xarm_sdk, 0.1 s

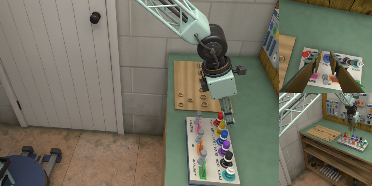R 1138 29 142, 35 3 -93, 6 -100 -1, 30. Camera 887 -667 821, -9 76 -64, 99 11 0
arm.set_servo_cartesian([1138.4, 29.4, 142.3, -179.6, -20.8, 3.1])
arm.set_gripper_position(144)

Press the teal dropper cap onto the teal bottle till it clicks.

arm.set_servo_cartesian([1139.1, 84.9, 142.3, -179.1, -21.8, 5.4])
